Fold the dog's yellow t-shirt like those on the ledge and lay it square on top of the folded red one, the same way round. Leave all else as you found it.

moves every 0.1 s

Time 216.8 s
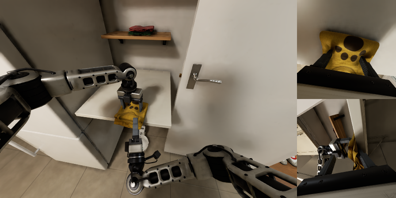C540 R486595321493463593497593537070e558590278 L478600345500600500597500478084e420539303

R500502496513502501500e493511487 L503502504500503499500
R499502497512501501500e492510487 L503502505
R500502497512501501500e491509487 L503502505500502500500
R500503497511502501500e490509487 L503502504500502500500
R499503497510502501500e489508488 L502502504500502500500
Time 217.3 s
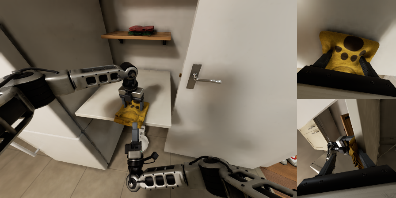C540 R486596319497443582497582557070e553596271 L480600347500600499596500473084e422539303

R499503497510501500500 L502502504
R500502498509501500500 L502502503501501500500
R500502499506501500500e492502495 L502502503501501500500
R499501499503501500500 L501502502500501500500
R500501500501500500500
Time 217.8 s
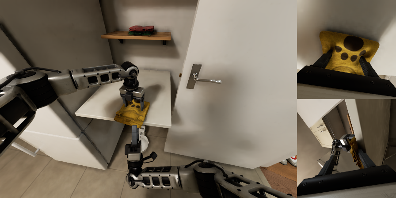C540 R485597318498433574498574567070e548597268 L480600348500600500596500471084e424539304

hold
hold
hold
hold
R500500501
R500500502
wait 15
L500502500
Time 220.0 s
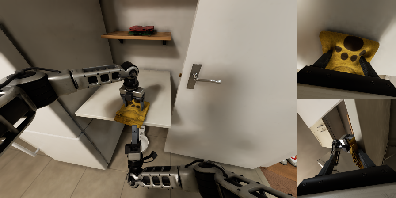C540 R486597318498433574498574567070e548597268 L480600348500600500596500471084e424539304

L500502499
L499502497
L499502496
L499502496
L498502496
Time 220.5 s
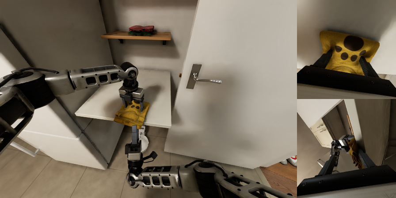C540 R485597318498433574498574567070e548597268 L480600346500600500596500471084e422539303

L498502495
L499502495
L499502495
L498502496
L498502496
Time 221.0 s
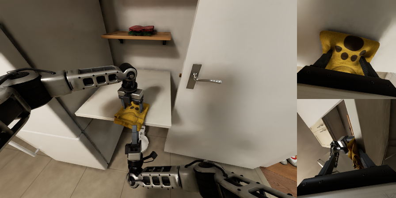C540 R485597318498433574498574567070e548597268 L479600344500600500596500471084e420539303

L499502497
hold
hold
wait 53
R500500501497500500500
R500499502493500500497
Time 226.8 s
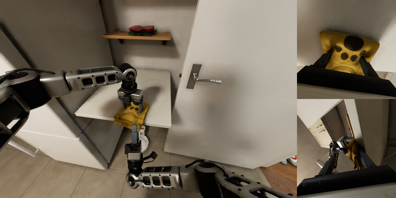C540 R486597319498436577498577564068e549597268 L479600343500600500596500471084e420539302

R500499503491500500500
R500499504489500500497
R500499504488500499500
R500499504487500499500
R500499504486500500500
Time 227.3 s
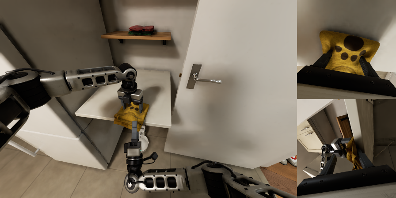C540 R486596321498455589499589545064e555598267 L479600343500600500596500471084e420539302

R500499505486500500495
R500500505486500499500
R499500505485500499497
R499500504486500500500
R500500504487500500500
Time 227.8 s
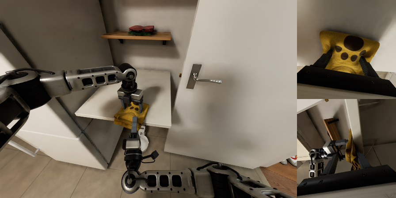C540 R485596323497481598499598519056e558599266 L479600343500600500596500471084e420539302

R500501504487500500500
R500501503489500500496
R500501503490500499500
R500501503492500499495e499499503
R500503501496500500500
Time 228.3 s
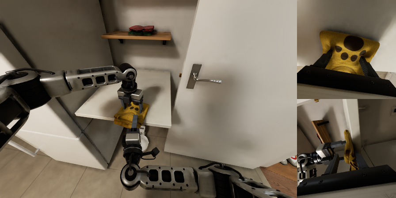C540 R485596325497499600500600501047e559599266 L479600343500600500596500471084e420539302

R500504500499500500495
R500506500 L500502499
R500506500500500500495
R500505500
R500505500500500500495
